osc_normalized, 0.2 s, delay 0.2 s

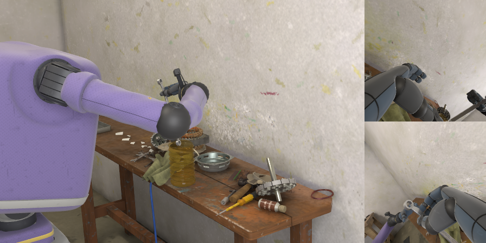R 519 -82 933, -44 86 -27, 89 46 2, 6, tips 17 28 105, 26 50 106, 7 50 106. L 522 164 847, 7 -100 1, -100 -7 -2, 83, tips 17 11 104, 26 -92 107, 7 -92 107. Camera -434 -1761 1369, 50 83 -27, 85 -53 -6

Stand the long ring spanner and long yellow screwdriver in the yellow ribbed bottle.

[0.002, -0.029, -0.151, 0.000, 0.000, 0.000, 1.00, 0.000, 0.000, 0.000, 0.000, 0.000, 0.000, 0.000, 0.000, 0.000, 0.000, 0.000, 0.000, 0.000, 0.000, 0.000, -1.00, 0.000, 0.000, 0.000, 0.000, 0.000, 0.000, 0.000, 0.000, 0.000]
